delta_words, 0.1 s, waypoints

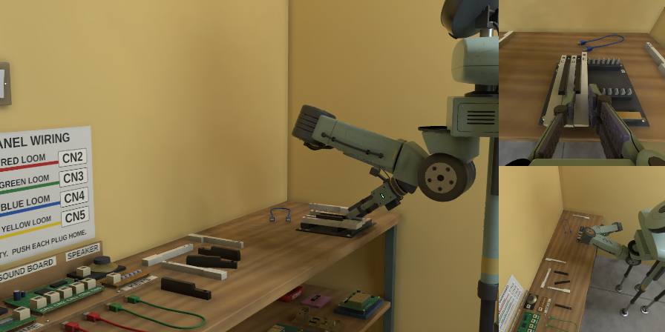R 314 384 1752, -70 58 42, 51 0 86, 21. Base. Camera 440, 0 14 99, 100 0 0

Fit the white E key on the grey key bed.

R left 1 cw 1 close 21 B500500500
